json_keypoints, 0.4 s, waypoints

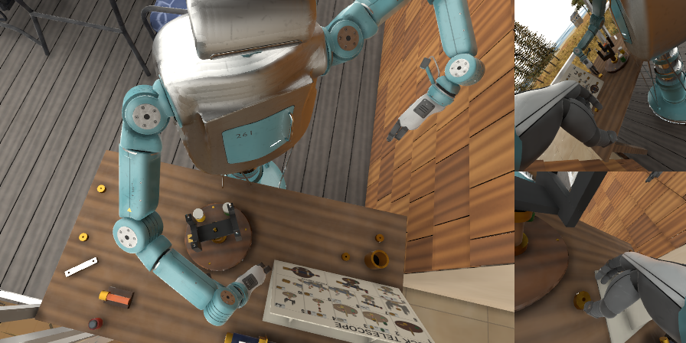R 446 -157 70, -1 1 -100, -19 98 1, 48, tips 15 15 124, 24 78 125, 6 79 125. L 253 380 307, 0 1 -100, -35 94 0, 33, tips 15 -14 124, 15 -80 125, 6 -44 74. Base. Camera 472 -178 1122, -31 16 -94, 40 92 2
{"right": {"points": [446.5, -157.8, 190.1, 452.3, -190.6, 69.8, 438.9, -123.5, 70.3], "thumb": [15.2, 15.3, 123.9], "index": [23.5, 78.3, 125.2], "middle": [6.3, 79.0, 124.9]}, "left": {"points": [253.0, 379.2, 426.8, 243.9, 404.8, 307.0, 262.6, 354.9, 306.7], "thumb": [15.2, -13.7, 124.0], "index": [15.5, -80.1, 125.4], "middle": [6.4, -43.8, 74.3]}, "base": [0.0, 0.0, 0.000]}

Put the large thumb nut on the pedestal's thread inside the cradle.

{"right": {"points": [450.2, -156.8, 165.0, 458.2, -190.1, 45.0, 441.8, -123.3, 45.0], "thumb": [15.3, 14.9, 124.0], "index": [23.5, 78.5, 125.3], "middle": [6.3, 79.2, 124.9]}, "left": {"points": [252.9, 379.2, 426.8, 243.7, 404.7, 306.9, 262.5, 354.8, 306.8], "thumb": [15.4, -13.7, 124.0], "index": [15.6, -79.9, 125.4], "middle": [6.5, -43.8, 74.4]}, "base": [-0.2, -0.2, 0.000]}
